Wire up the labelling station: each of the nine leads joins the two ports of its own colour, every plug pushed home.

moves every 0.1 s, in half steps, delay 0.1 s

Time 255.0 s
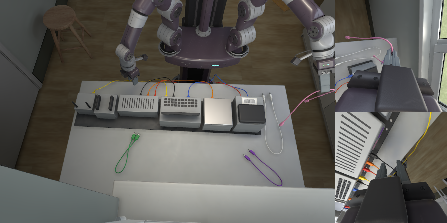C567 R455762404500600500433500574031e489657442 L650693349531571437468445423003e600652448

hold
hold
hold
hold
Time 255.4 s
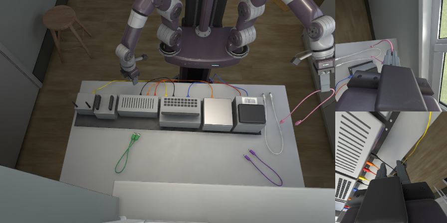C567 R455762404500600500433500574031e489657442 L650693349532571437467446423003e600652448

hold
hold
hold
hold
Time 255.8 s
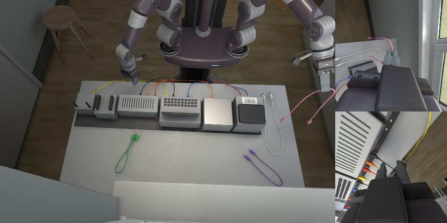C567 R455762404500600500433500574031e489657442 L650693349532571437467446423003e600652448

hold
hold
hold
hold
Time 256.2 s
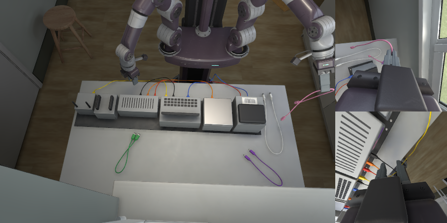C567 R455762404500600500433500574031e489657442 L650693349532571437467446423003e600652448

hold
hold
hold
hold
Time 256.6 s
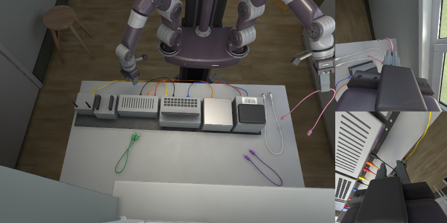C567 R455762404500600500433500574031e489657442 L650693349532571437467446423003e600652448

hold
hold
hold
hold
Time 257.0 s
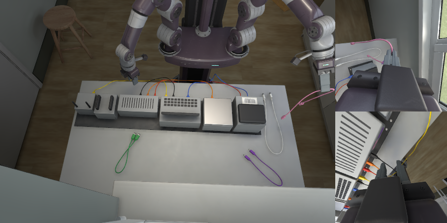C567 R455762404500600500433500574031e489657442 L650693349532571437467446423003e600652448

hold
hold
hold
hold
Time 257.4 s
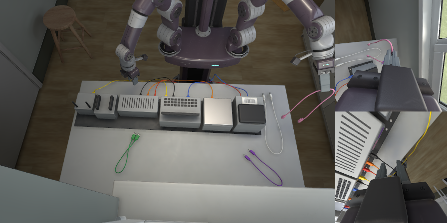C567 R455762404500600500433500574031e489657442 L650693349532571437467446423003e600652448

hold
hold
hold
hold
